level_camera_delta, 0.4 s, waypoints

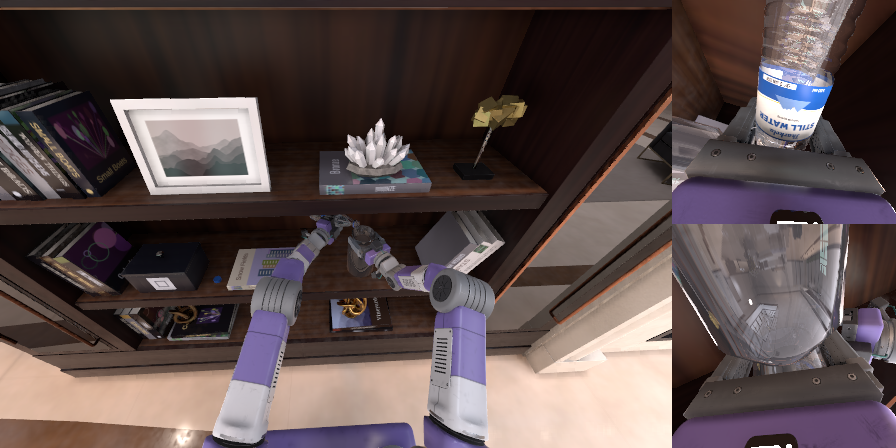R 98 673 665, -51 0 86, -86 0 -51, 85. L 18 621 728, 54 0 84, -14 -99 9, 66. Camera 907, 0 67 74, 100 0 0

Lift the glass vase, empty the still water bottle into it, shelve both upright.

R500498499500500500490 L500495500504500507494
